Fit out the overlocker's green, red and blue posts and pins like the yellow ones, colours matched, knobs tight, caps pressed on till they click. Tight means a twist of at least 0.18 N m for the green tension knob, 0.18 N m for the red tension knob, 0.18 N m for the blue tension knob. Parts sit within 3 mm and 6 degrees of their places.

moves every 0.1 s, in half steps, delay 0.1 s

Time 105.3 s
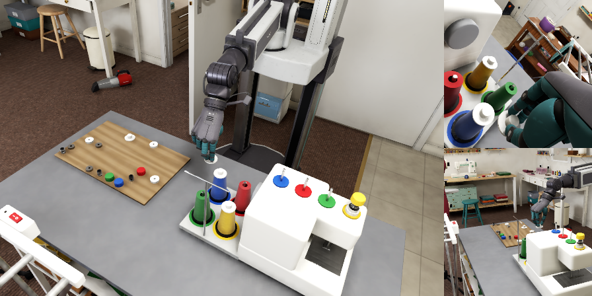C541 R503655419499600500473500404010t515534622i523560622m506559623r492529564l483531557e515603471

R584508448500484498500
R581514451500490498500
R568520459500494498500
R550526471
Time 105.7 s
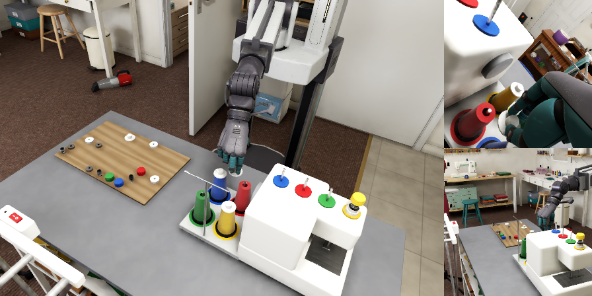C541 R522658408499600501483501402010t515534621i523560622m506559623r492529564l483531557e529605460

R527524483
R511514492t499507498
hold
hold
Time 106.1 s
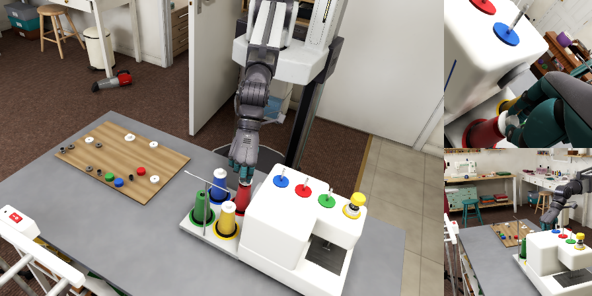C541 R526661406500600500483500401011t514534622i523560622m506559623r492529564l483531557e532607458

hold
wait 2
R496498501
hold
R496498501
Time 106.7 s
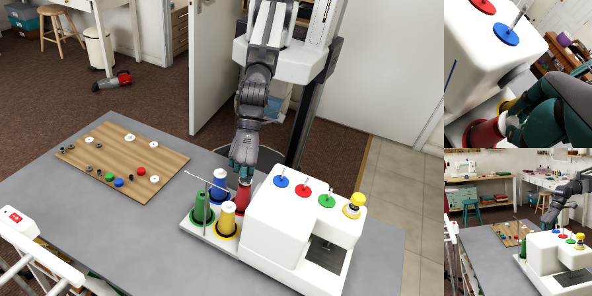C541 R526661406500600500483500401011t514534622i523560622m506559623r492529564l483531557e532607458

hold
R496500501
Rt502508498
R496504501
R498508498
R498510498
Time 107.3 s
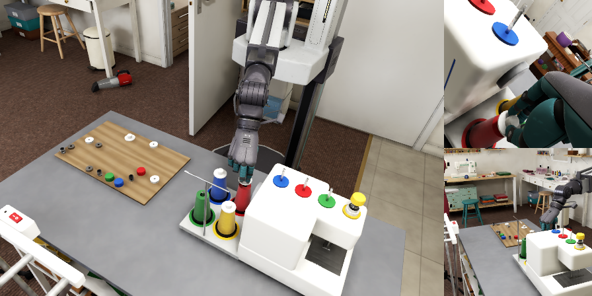C541 R526662406500600500483500401010t515534622i523560622m506558623r492529564l483531557e532608458

R498512500
R496514501
R496514501
R498510500
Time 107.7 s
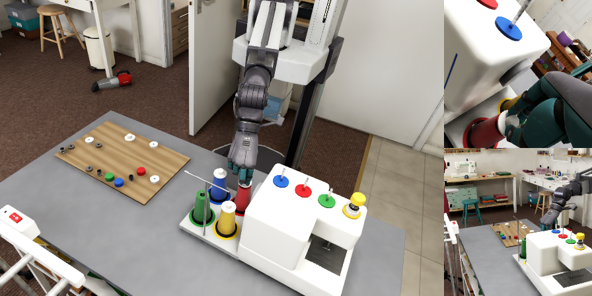C541 R526664406500600500483500401010t515534622i523560622m506558623r492529564l483531557e532610458

hold
hold
hold
R496502501
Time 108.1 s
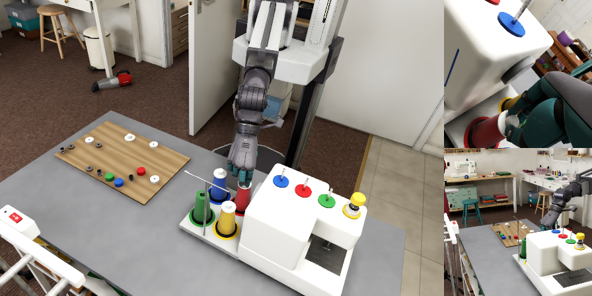C541 R526665406500600500483500401010t515534622i523560622m506558623r492529564l483531557e532611458

R496504501
R498508500
R498510500
R498514500t500507497
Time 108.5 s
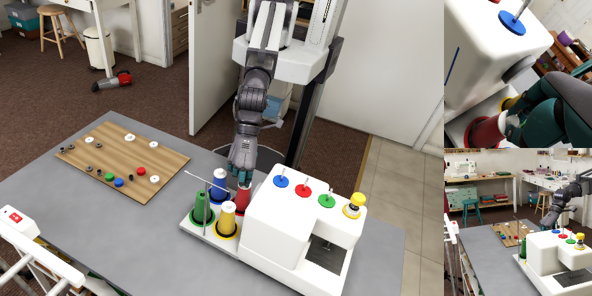C541 R526666406500600500483500401010t515534622i523560622m506558623r492529564l483531557e532611458

R498518500
R498522500
R498524500t501508498
R498526500
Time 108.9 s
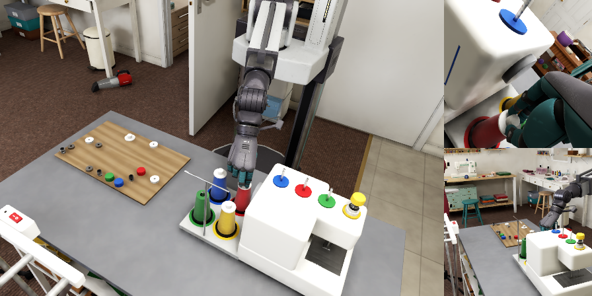C541 R526666406500600500483500401010t515534621i523560622m506558622r492529564l483531557e532612457

R498524500
R498516500
R498508500
R498500500
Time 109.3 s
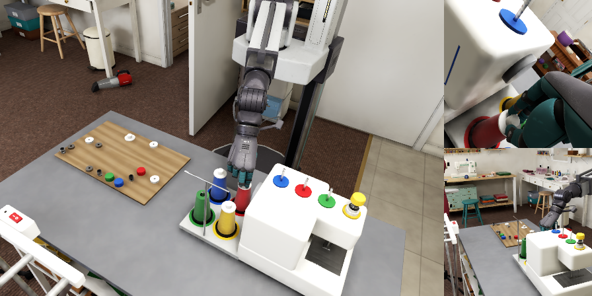C541 R526666406500600500483500401010t515534621i523560622m506558622r492529564l483531557e532612457

R498492500
R498492500
hold
hold
